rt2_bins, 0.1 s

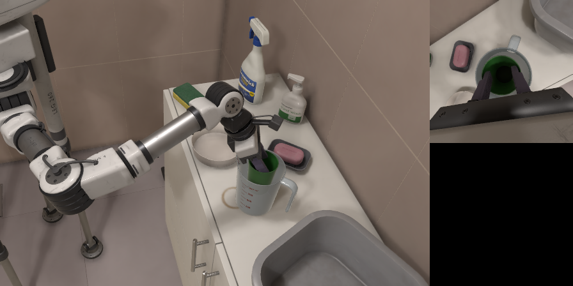R 786 335 160, 38 32 -87, 65 -76 1, 41. Camera 1128 -309 988, -41 54 -73, 74 67 7

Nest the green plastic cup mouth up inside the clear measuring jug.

0 128 128 118 128 128 128 158
